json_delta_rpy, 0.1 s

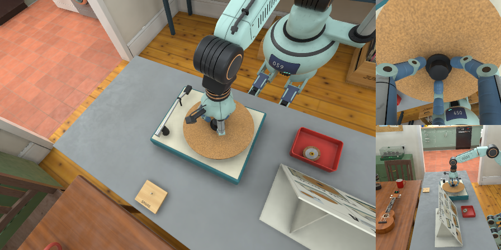R 576 -13 124, 0 0 -100, -70 -71 0, 46, tips 0 -31 146, 27 16 147, -27 16 147. Base. Camera 801 144 625, -28 -40 -87, -63 76 -15

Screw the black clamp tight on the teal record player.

{"arm": {"position": {"x": 0.0, "y": 0.0, "z": 0.5}, "rotation": {"roll": 0.0, "pitch": 0.0, "yaw": 11.7}}}
